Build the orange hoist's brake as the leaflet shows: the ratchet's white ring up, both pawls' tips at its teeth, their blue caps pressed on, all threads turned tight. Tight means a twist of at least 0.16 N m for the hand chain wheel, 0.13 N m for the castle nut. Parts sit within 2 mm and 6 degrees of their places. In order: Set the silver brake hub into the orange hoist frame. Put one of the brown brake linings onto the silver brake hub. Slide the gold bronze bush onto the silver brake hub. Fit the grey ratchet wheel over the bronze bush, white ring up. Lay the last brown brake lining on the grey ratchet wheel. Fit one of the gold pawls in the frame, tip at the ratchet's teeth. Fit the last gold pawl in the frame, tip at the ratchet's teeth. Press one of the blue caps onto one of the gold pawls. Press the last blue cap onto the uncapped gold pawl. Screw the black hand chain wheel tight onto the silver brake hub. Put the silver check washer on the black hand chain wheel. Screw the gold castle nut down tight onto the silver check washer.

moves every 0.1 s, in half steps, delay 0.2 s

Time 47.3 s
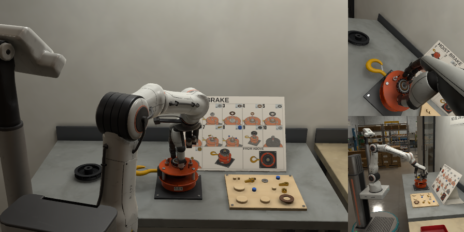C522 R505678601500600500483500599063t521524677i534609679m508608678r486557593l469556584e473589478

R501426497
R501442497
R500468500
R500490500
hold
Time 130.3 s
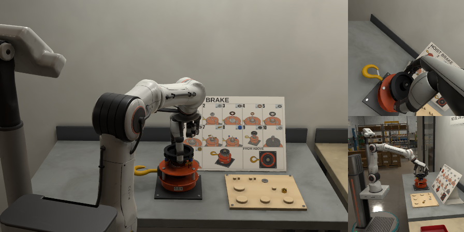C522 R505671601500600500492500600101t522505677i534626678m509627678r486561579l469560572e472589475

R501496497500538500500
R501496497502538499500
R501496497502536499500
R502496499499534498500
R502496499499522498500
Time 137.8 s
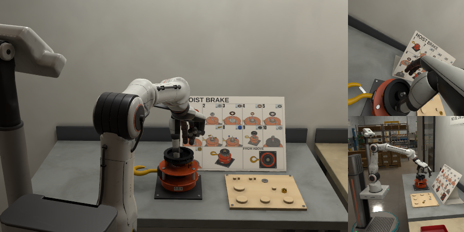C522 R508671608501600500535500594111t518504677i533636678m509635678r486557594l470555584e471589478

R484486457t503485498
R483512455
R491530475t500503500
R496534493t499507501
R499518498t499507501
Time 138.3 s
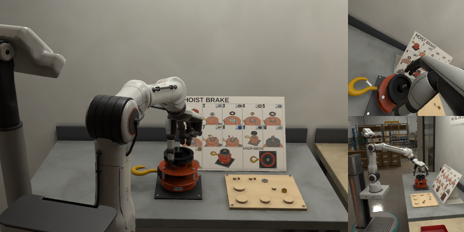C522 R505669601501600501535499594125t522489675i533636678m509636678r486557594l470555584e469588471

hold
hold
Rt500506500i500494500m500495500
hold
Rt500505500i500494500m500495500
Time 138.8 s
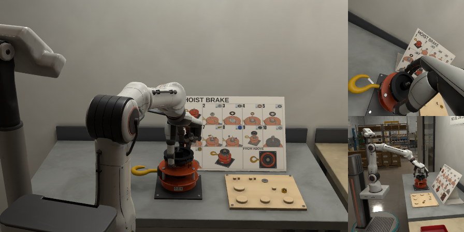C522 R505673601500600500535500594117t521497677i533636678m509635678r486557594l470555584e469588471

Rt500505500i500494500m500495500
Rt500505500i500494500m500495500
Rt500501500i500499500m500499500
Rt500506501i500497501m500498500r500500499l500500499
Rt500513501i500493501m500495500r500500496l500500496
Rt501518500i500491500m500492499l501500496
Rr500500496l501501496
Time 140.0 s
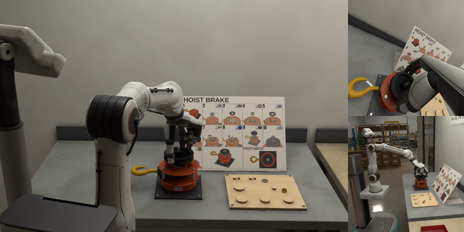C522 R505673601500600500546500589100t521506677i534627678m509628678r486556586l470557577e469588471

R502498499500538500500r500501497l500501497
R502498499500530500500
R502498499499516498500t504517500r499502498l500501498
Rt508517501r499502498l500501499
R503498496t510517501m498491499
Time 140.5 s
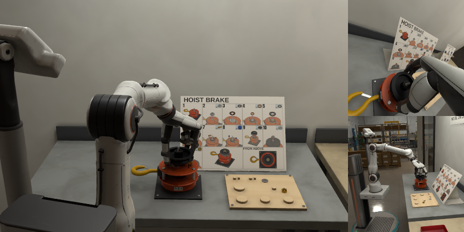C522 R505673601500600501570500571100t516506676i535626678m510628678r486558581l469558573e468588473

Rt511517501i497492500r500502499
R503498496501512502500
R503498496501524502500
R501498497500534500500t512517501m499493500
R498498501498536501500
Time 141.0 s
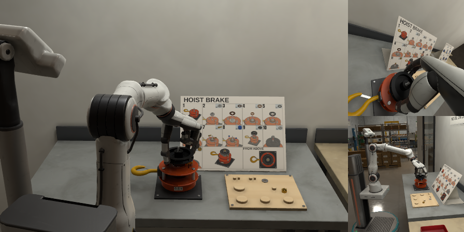C522 R505673601500600500573500568100t517506676i535627678m509627678r486561580l469559572e468588474

R496498502498528501500
R498500501500516500500
Rt514518500i497491500
hold
hold
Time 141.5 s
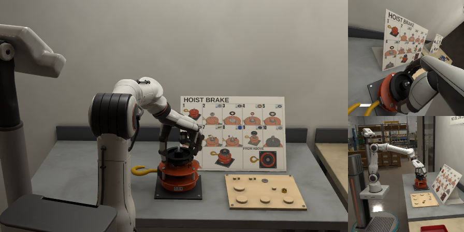C522 R505673600500600500585500553100t517505676i535626678m508627678r486561580l469559572e468589477

Rt507509501i498496500m500497500
Rt500500501i501500500m500500501
Rt500499500i500501500m500501500
Rt501499500i500502500m500502500
Rt501499500i500502500m500502500
Rt501498500i500503500m500503500
Rt502494500i500507500m500506499r500499502l501498504
Rt503495500i499506500r500497509l500498504
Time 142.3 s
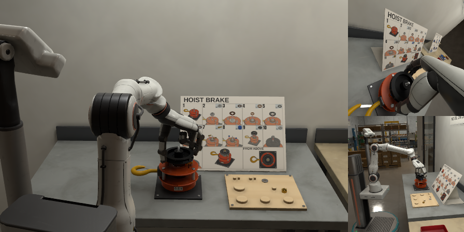C522 R505673601500600500586500551105t517503676i535629678m509629678r486561580l469559572e468589478

Rt503497500m500503500r500499507l501497508
Rr500499503l500499505
R501486497t502500500r500500503l500500504
R501466497l501500502
R501446497r500500503l501500502
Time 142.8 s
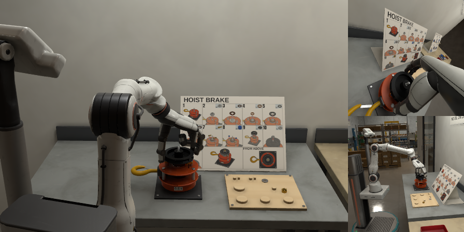C522 R505673601500600500586500551117t520497676i534636678m509635678r486559587l469556580e468589478

R501434497r500500503l501500502
R500444500l500500502
R500474500r500499502
Rr500499502l500499501
R501500497
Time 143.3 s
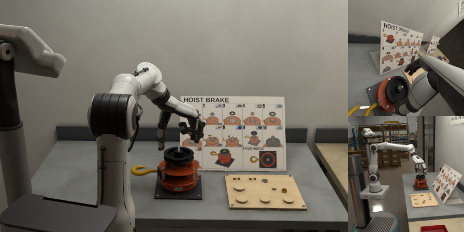C522 R505660601500600501586500551117t521497676i534636678m509635678r486558592l470556583e468589476

hold
Ri499501500m500499500l501500500
Rt500497500i496504500m499480497
Rt500492500i492508500m498444474
Rt500489499i491510499m499436447
Rt500491499i492507499m501459441
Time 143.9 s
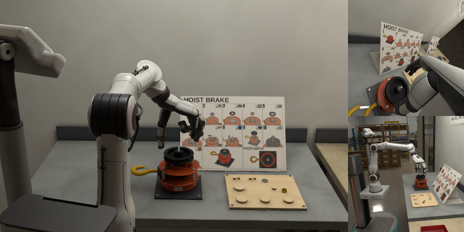C522 R505660601500600500586500551115t521497676i532638678m508629677r486557594l470555584e468589476

Ri496503499m502484464
Rm501496487
Rm501498492
hold
R501490497
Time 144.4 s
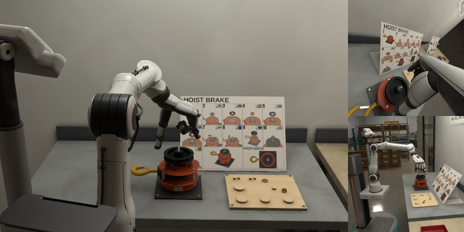C522 R505660601500600500586500551099t521485675i522648676m509562612r486557594l470555584e468589476

R504476498
R511466499
R521468500
R530480500t500510501i499495501
R536496499t500516502i499490502
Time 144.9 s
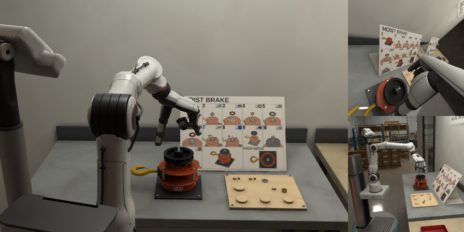C522 R506655601500600500586500551099t521484675i522648676m509562606r486557594l470555584e468589476

R540508499t500515501i500489501
R543512500t500512500i500488500
R541514501t500510500i500489500
R538516500t500512500i500488500
R538518498t500512500i500488500
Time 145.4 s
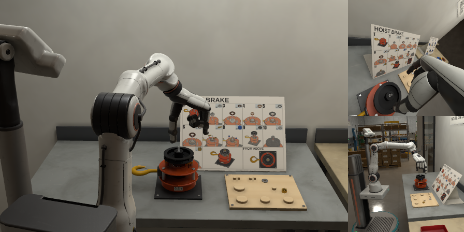C522 R516655601500600500586500551073t521503677i521634678m509562606r486557594l470555584e470589478

R538518498t500509500i500488500
R538518500t500508496i500488494
R538518500t500508490i500488486
R536518499t501510483i502488480
R538518498t500505488i502490486
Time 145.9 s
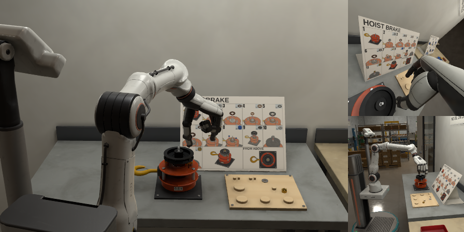C522 R527660602500600500586500551046t521520676i521613676m509562606r486557594l470555584e472590481

R538518500t501504490i502490493
R538518500t501507494i501492499
R536518499t502512495
R538518498t500502499i500499499m500500499r500500499
R538518500t500496499i500499500r499500500
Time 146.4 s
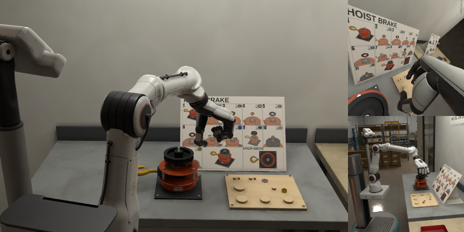C522 R537666602499600500586501551025t523532657i524594656m509562606r486557594l470555584e475591485

R538518500t501500500
R536518499t501506499
R538518498
R538518500t500503499i501496499m500500499r500500499l500500499
R538520500t500501500i500500499m500500501r501500500l501500500
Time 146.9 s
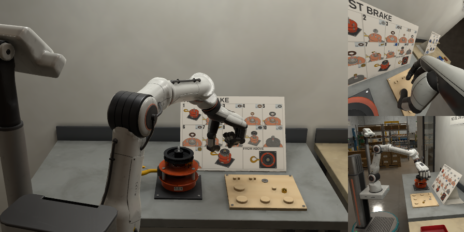C522 R547671603499600500586501551018t524538655i524592657m509562605r485557594l470555584e478592488

R536518499i500498499m499500500l501500500
R536516499i499502501m500500501r500500501l500500501
R538518500i500501501
R538518498
R538518498
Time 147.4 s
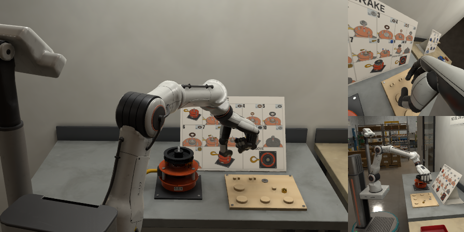C522 R558677603499600500586501551014t524541654i525591656m509561605r486557594l470555584e483594493

R536516499
R536518499
R537518501
R538520500
R536520499
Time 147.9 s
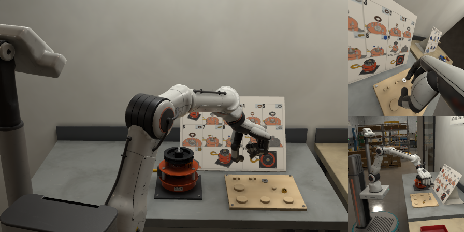C522 R568682604499600500586501551014t524541654i525592657m509561605r486557594l469555585e488597497

R533522498
R533522498
R531526499
R527528499
R522532500
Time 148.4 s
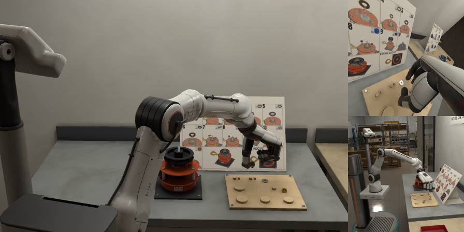C522 R578689604499600500586501551014t524541654i525592657m509561605r486557594l469555585e494600501

R513536500
R506528499
R502510499
R499500498
hold
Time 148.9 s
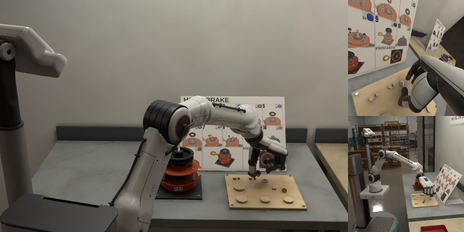C522 R583698604499600500586501551014t524541654i525592657m509561605r486557594l469555585e498604504

hold
hold
R508512507
R516528514499502498500
R514536513
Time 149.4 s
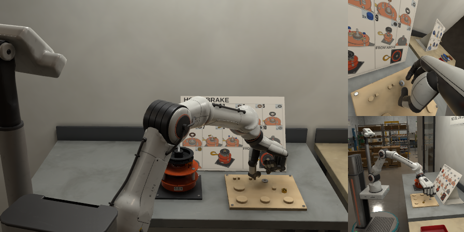C522 R584698604500600500586500551014t524541654i525592657m509561605r486557594l469555585e498603504

R505528504
R500514500
hold
hold
Rt500503500i500497500
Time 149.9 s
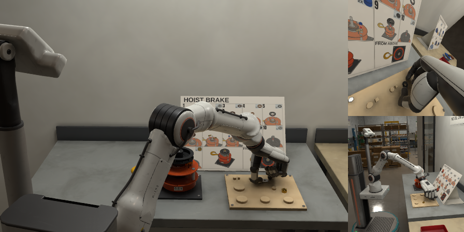C522 R586706607500600500586500550014t524541654i525592657m509561605r486557594l469555585e501607508

Rt500505500i500495500
Ri500495500
Rt500503500i501495500
Rt500502500i501495500
Rt500502500i501495500
Rt500499500i500499499
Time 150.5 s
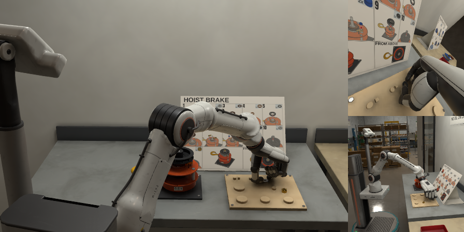C522 R586706607500600500586500550007t524546654i525586657m509561605r486557594l469555585e501607508

Rt500501499i500497498m500500499r500500499l501500499
Rt501504498i501496497m500500496r500500496l501501496
Rt501506498i501495498m500499495
Rm500500495r500500496l501501496
Rt501507498i501494498m500500495r500500496l501501496
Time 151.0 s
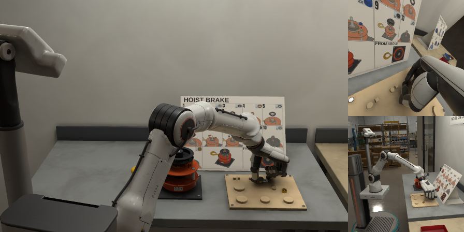C522 R586706607500600500586500550006t524546655i526584656m509561604r486557592l470556583e501607508

Rm500500495r500500496
Rm500500496r500501496l500501497
Rm500500496r500501496l500501497
Rm500500496r500501496l500501497
hold
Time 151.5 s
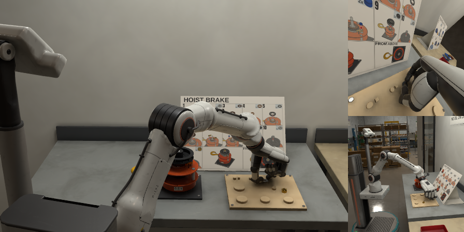C522 R586706607500600500586500550005t524546655i526584657m509561595r486557586l470557577e501607508

Rm500501497r499501497l500501497
hold
Rm500502498r499502498
hold
R497498499
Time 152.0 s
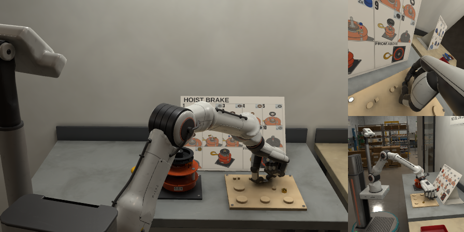C522 R586706607500600500586500550006t524546655i526584657m509562590r486559580l469559573e501607508

hold
R496488497
R492472497
R474452498
R445438495
R421436492
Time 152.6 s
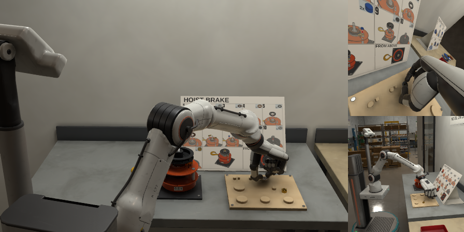C522 R585702607500600500587500550006t525546655i526584657m509563589r485560580l469559572e500606507

R407440490
R405450491
R402450490
R400452490
R400450490
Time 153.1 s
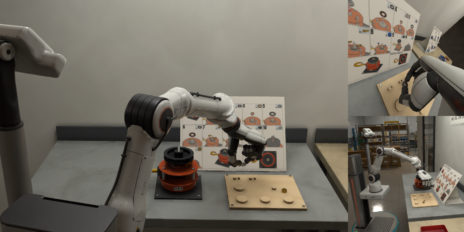C522 R562686605501600501587498550006t525546655i526584657m509563589r485560580l469559572e487597498

R401450491
R401450491
R400452490
R400450490
R401454489497498504500
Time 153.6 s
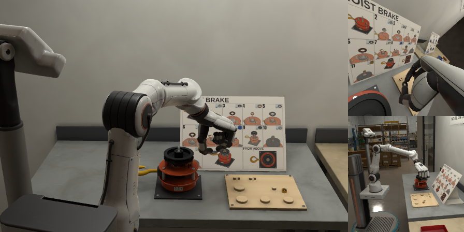C522 R535673603502600501587498550006t525546655i526584657m509563589r485560580l469559572e475591486

R398456491
R409474491
R431500493
R457516496
hold
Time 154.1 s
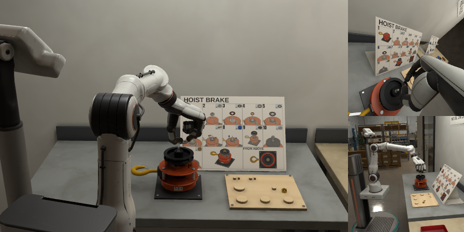C522 R510663600502600501586498551006t525546655i526584657m509563589r485560580l469559572e469589477

hold
R501498497
hold
R500502500501500502500
R503508501
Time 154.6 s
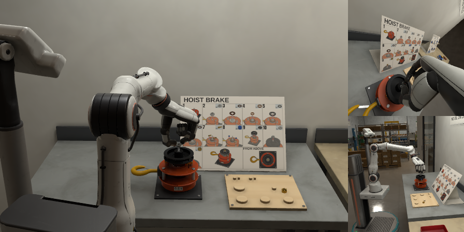C522 R506665600501600500586500551006t525546655i526584657m509563589r485560580l469559572e468589477

R502514499
R501516497
R501518497
R502520499
R500516500t500503499i500497499
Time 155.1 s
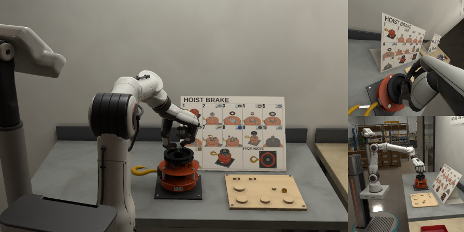C522 R506669600500600500586500551006t525546655i526584657m509563589r485560580l469559572e468589477

Rt500500499i500499500
Rt500499500i500501500
Rt500498500i500502500
Rt500497500i500503500
R501500497t500497500i499504500
Ri499505501
